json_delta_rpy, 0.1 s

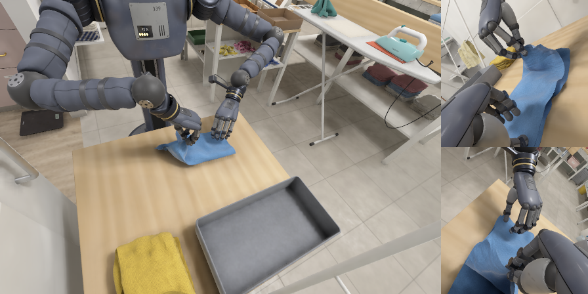R 512 -19 890, 0 -9 -100, -1 100 -9, 0, tips 14 45 123, 22 51 126, 1 50 125, -13 47 122, -27 49 109. L 484 117 824, 24 -29 -93, -67 64 -38, 30, tips 15 -24 125, 21 -69 125, 4 -70 125, -13 -70 121, -28 -72 109. Base. Camera 929 -160 1389, -52 36 -77, 44 89 12

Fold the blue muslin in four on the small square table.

{"right": {"position": {"x": -0.3, "y": -8.8, "z": -4.6}, "rotation": {"roll": 0.7, "pitch": 0.1, "yaw": 0.0}}, "left": {"grip": 0.36}}
